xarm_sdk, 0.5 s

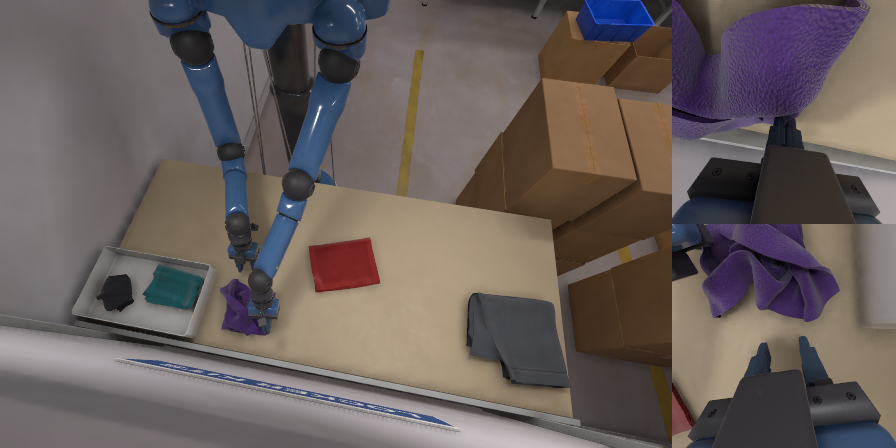R 574 -31 53, 38 3 -93, 7 -100 0, 42. L 760 86 20, 53 7 -85, -14 99 -1, 5. Base. Camera 849 344 1186, -41 -7 -91, -18 98 0
right.set_servo_cartesian([573.7, -30.7, 53.0, -180.0, -22.2, 3.8])
right.set_gripper_position(379)
left.set_servo_cartesian([759.9, 85.6, 20.0, -179.4, 32.1, -171.9])
left.set_gripper_position(45)
base.move(0.0, 0.0, 0.0)

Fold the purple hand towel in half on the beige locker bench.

right.set_servo_cartesian([574.8, -30.7, 52.1, -180.0, -22.2, 3.8])
left.set_servo_cartesian([757.1, 96.3, 26.1, -180.2, 31.9, -171.9])
left.set_gripper_position(27)
base.move(0.0, 0.1, 0.0)
